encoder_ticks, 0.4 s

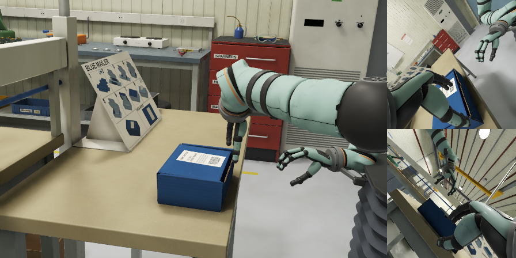R joints 16 32 -67 126 99 68 -121, 368 -14 854, 72 26 -64, 60 22 77, 44, tips 12 11 105, 18 67 105, 3 67 106. L joints 73 64 -64 103 123 -58 -18, 496 120 951, 2 -9 -100, -20 98 -9, 70, tips 12 2 104, 18 -81 106, 3 -81 105. Torso joints 230. Base. Camera 412 983 1255, 19 -94 -29, -98 -21 4
2228,2407,1285,3486,3172,2826,672,44,12,11,105,18,67,105,3,67,106,2882,2779,1324,3218,3444,1385,1846,70,12,2,104,18,-81,106,3,-81,105,230,0,0,2048

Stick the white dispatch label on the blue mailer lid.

done
